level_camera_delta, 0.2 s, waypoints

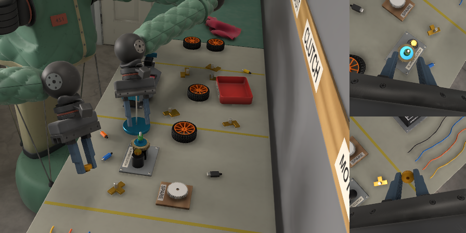R -180 658 713, 28 85 -45, -61 -20 -77, 24. L -73 689 942, 15 84 -53, -96 0 -27, 40. Camera 1646, 3 58 82, 100 -4 0

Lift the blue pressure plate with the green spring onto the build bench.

R497499492498502498495 L500501499
